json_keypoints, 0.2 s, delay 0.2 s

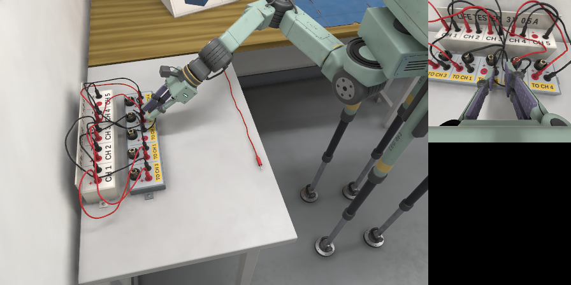R 831 1 85, 77 15 -62, 20 -98 0, 20. Base. Camera 728 667 772, -7 -61 -79, -99 12 0
{"arm": {"points": [738.8, -17.5, 158.7, 827.5, 20.2, 84.5, 835.3, -18.8, 84.6]}, "base": [0.0, 0.0, 0.000]}

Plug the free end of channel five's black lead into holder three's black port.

{"arm": {"points": [715.8, -99.1, 196.4, 773.4, -43.3, 104.9, 793.2, -77.9, 104.9]}, "base": [0.0, 0.1, 0.000]}
